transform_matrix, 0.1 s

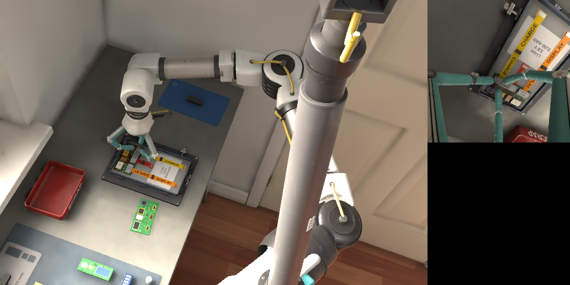R 628 -82 787, 1 0 -100, -54 84 0, 22, tips 0 -17 167, 15 8 167, -15 9 167. Camera -29 344 2037, 37 -42 -83, -62 -77 11
matrix: -0.840 -0.542 0.006 0.628 -0.542 0.840 0.002 -0.082 -0.006 -0.002 -1.000 0.787; gripper: 0.022; thumb: 0.000 -0.017 0.167; index: 0.015 0.008 0.167; middle: -0.015 0.009 0.167

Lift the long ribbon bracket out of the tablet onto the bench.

matrix: -0.840 -0.542 0.007 0.627 -0.542 0.840 0.002 -0.082 -0.007 -0.002 -1.000 0.777; thumb: 0.000 -0.018 0.168; index: 0.015 0.008 0.168
